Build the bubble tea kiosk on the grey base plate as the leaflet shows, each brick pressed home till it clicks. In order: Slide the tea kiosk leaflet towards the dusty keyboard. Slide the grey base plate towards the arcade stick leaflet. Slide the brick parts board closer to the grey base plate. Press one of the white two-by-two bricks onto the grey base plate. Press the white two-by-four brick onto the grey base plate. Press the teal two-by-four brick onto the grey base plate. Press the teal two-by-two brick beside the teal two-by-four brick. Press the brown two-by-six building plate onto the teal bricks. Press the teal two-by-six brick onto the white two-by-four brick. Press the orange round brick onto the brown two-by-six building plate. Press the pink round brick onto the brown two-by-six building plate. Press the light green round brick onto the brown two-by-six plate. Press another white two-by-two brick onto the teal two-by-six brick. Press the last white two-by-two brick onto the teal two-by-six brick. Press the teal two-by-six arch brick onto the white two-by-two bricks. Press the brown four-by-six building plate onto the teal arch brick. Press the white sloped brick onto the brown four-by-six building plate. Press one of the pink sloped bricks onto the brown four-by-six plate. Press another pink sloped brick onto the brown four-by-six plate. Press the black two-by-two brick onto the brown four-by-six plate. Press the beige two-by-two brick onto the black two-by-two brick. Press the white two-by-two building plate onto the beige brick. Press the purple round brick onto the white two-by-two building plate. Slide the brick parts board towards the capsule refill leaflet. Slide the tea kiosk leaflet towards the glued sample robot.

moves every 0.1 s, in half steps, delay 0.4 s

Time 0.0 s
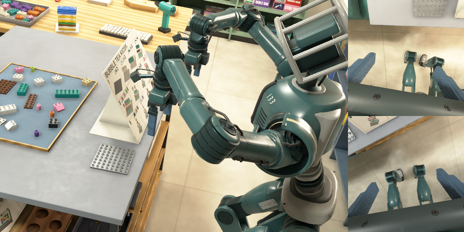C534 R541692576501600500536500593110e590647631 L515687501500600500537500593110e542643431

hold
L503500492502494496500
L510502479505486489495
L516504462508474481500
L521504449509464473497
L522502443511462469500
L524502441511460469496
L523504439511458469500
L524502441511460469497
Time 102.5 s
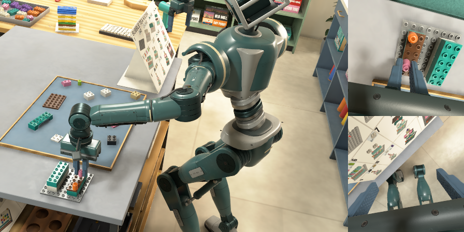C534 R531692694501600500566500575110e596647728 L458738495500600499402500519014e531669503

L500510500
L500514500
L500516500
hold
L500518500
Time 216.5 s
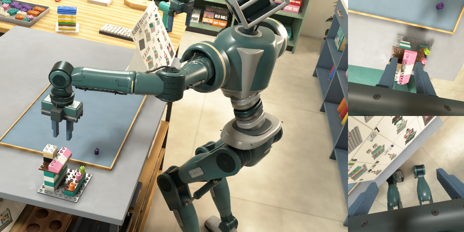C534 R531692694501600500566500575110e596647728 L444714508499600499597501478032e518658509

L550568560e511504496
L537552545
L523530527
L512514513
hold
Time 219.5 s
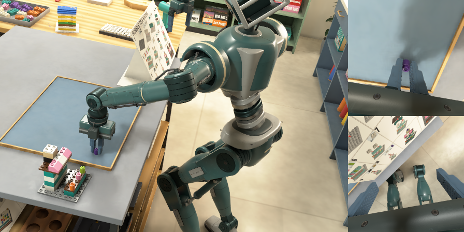C534 R531692694501600500566500575110e596647728 L465747534500600500597500478014e526656507

L458426448e493498503
L455428445e483502504
L454428441e472504506
L450430438500500500500e465506509
L449440436
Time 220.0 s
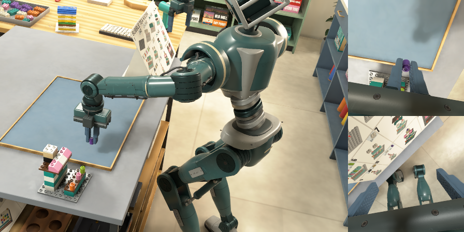C534 R531692694501600500566500575110e596647728 L460730528500600500597500478014e530655506

L443462430
L443484430
L456510447
L472526467
L487518483
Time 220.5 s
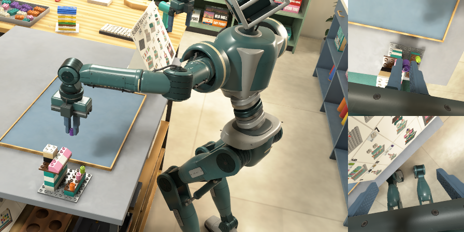C534 R531692694501600500566500575110e596647728 L447711511500600500597500478014e522656508

L497506495
L500500500500500500500
hold
hold
L500504500
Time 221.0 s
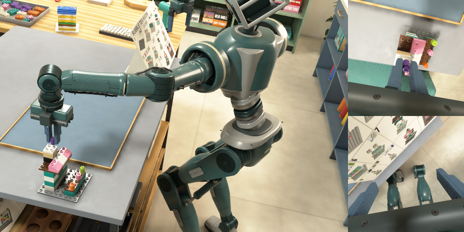C534 R531692694501600500566500575110e596647728 L437712499500600500597500478014e510661512

L502506500
L502508500
L500508498
L500508498
L500508500
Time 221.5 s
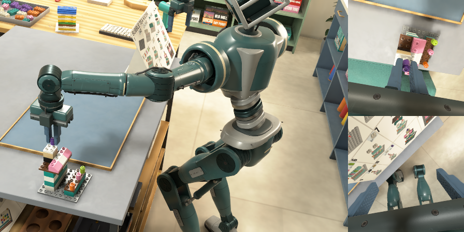C534 R531692694501600500566500575110e596647728 L437712499500600500598500478014e510661512

L500508500
L500508500
L500512500
L500516500
hold
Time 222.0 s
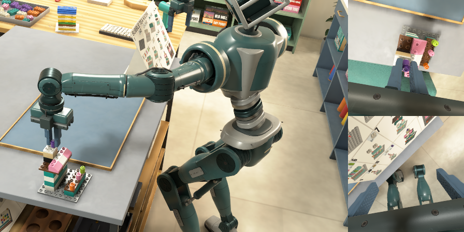C534 R531692694501600500566500575110e596647728 L437715499500600500597500478014e511661512

hold
L500510500
L500504500
hold
L500502500
hold
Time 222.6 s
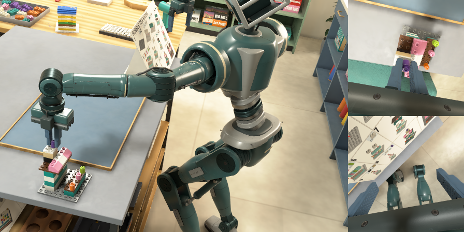C534 R531692694501600500566500575110e596647728 L437715499499600500598501478014e511661512

L502502502
hold
L502504502
L500506500
L500510500
L500512500
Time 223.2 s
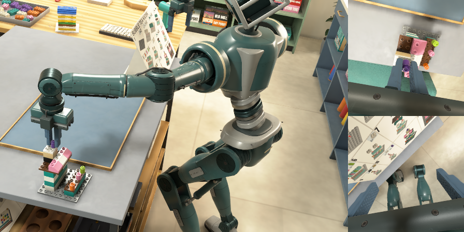C534 R531692694501600500566500575110e596647728 L437715499500600500598500478014e511661512

L500510500
L500512500
hold
hold
L500506500
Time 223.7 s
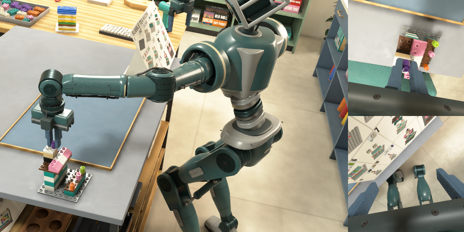C534 R531692694501600500566500575110e596647728 L437716499500600500598500478014e511661512

L500502500500500498510
L500502500500500498508
L500500500
hold
L500496500
L500476500
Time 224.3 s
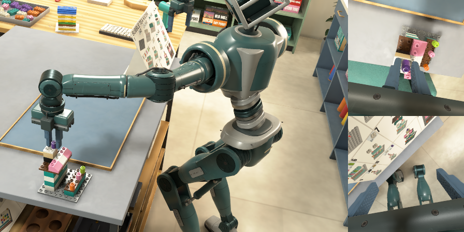C534 R531692694501600500566500575110e596647728 L437716499500600500598500478024e511661512

L505456505e506492499
L525448528e527482489
L543454554e551472482
L562472575e568468480
L569496587500498500500e572474481
